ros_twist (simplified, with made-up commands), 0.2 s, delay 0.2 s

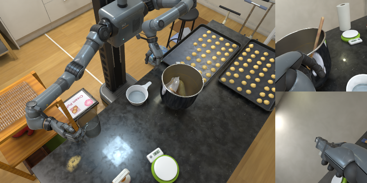R 484 -672 302, 40 92 1, 92 -40 0, 0, tips 67 95 79, 27 81 105, 6 85 111, -16 79 106. L 439 -140 228, 0 -34 -94, -100 1 0, 35, tips 17 -11 123, 27 -81 125, 6 -44 75, -13 -41 67. Camera 902 -769 1111, -37 41 -83, 72 69 2

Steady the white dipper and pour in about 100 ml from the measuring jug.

right_twist: {linear: {x: 0.000, y: -0.001, z: -0.084}, angular: {x: 0.00, y: 0.00, z: 0.00}}
right_gripper: {position: 0.000}
right_thumb: {thumb_x: 0.000, thumb_y: 0.000, thumb_z: 0.000}
right_index: {index_x: 0.000, index_y: 0.000, index_z: 0.000}
right_middle: {middle_x: 0.000, middle_y: 0.000, middle_z: 0.000}
right_ring: {ring_x: 0.000, ring_y: 0.000, ring_z: 0.000}
left_twist: {linear: {x: 0.003, y: 0.003, z: -0.086}, angular: {x: 0.00, y: 0.00, z: 0.00}}
left_gripper: {position: 0.035}
left_thumb: {thumb_x: 0.000, thumb_y: 0.000, thumb_z: 0.000}
left_index: {index_x: 0.000, index_y: 0.000, index_z: 0.000}
left_middle: {middle_x: 0.000, middle_y: 0.000, middle_z: 0.000}
left_ring: {ring_x: 0.000, ring_y: 0.000, ring_z: 0.000}
